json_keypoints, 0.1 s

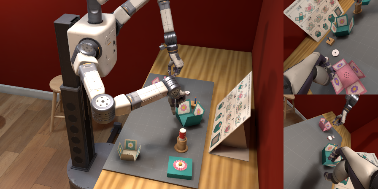R 518 -179 164, 14 0 -99, 0 100 0, 42, tips 15 18 124, 23 75 125, 6 75 125, -10 40 66, -21 39 60. L 434 209 130, -30 -1 -96, -88 40 27, 0, tips 16 -38 122, 17 -55 123, 6 -44 72, -10 -40 63, -21 -39 57. Base. Camera 677 -1499 1123, -20 81 -55, 97 25 1
{"right": {"points": [500.4, -179.8, 282.7, 517.5, -210.3, 163.8, 517.6, -148.4, 164.1], "thumb": [15.2, 18.4, 124.4], "index": [23.5, 75.3, 125.4], "middle": [6.2, 75.4, 125.0], "ring": [-10.0, 40.1, 66.2], "little": [-21.0, 39.3, 59.5]}, "left": {"points": [469.5, 209.8, 244.2, 425.3, 212.8, 132.2, 442.8, 204.8, 126.9], "thumb": [16.0, -37.8, 121.7], "index": [17.1, -54.6, 122.6], "middle": [6.4, -43.6, 71.5], "ring": [-9.8, -40.1, 63.4], "little": [-21.4, -39.1, 57.3]}, "base": [0.0, 0.0, 0.000]}

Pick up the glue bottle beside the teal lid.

{"right": {"points": [531.6, -223.6, 288.3, 542.7, -254.9, 168.9, 542.8, -192.4, 168.8], "thumb": [15.3, 17.3, 124.5], "index": [23.5, 75.6, 125.5], "middle": [6.2, 75.2, 125.0], "ring": [-10.0, 40.2, 66.4], "little": [-20.6, 39.3, 59.5]}, "left": {"points": [473.5, 191.4, 243.7, 430.6, 197.1, 130.8, 458.0, 186.9, 123.8], "thumb": [15.5, -28.4, 124.2], "index": [14.7, -64.4, 125.0], "middle": [6.4, -43.8, 74.3], "ring": [-10.1, -40.2, 66.2], "little": [-21.1, -39.1, 60.0]}}
